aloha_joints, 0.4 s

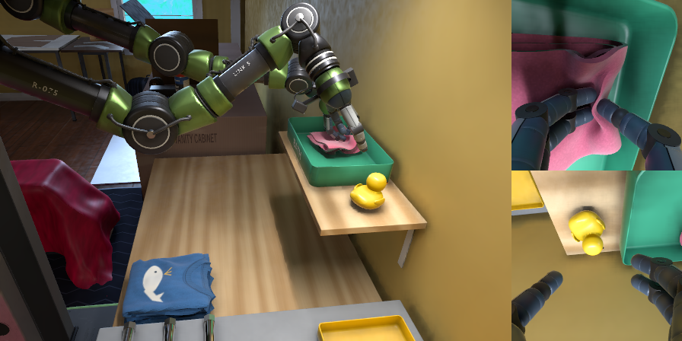R joints -7 53 72 -44 -98 -89, 816 -211 471, 50 0 -86, 0 100 0, 70, tips 0 -44 145, 12 43 147, -12 43 147. L joints -13 64 26 -27 -29 -149, 917 66 339, 40 0 -91, 91 2 40, 0, tips 0 8 143, 12 -9 145, -12 -9 145. Torso joints 729. Base. Camera 525 -840 776, 12 85 -51, 99 -13 2
[-0.227, 1.111, 0.448, -0.472, -0.500, -2.604, 0.00, 0.000, 0.008, 0.143, 0.012, -0.009, 0.145, -0.012, -0.009, 0.145, -0.129, 0.931, 1.262, -0.767, -1.712, -1.552, 0.56, 0.000, -0.044, 0.145, 0.012, 0.043, 0.147, -0.012, 0.043, 0.147, 0.729, 0.000, 0.000, 0.000]

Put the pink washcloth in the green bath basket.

[-0.230, 1.045, 0.596, -0.417, -0.574, -2.668, 0.11, 0.000, 0.019, 0.145, 0.012, -0.017, 0.146, -0.012, -0.017, 0.146, -0.129, 0.931, 1.263, -0.767, -1.712, -1.552, 0.56, 0.000, -0.044, 0.145, 0.012, 0.043, 0.147, -0.012, 0.043, 0.147, 0.729, 0.000, 0.000, 0.000]
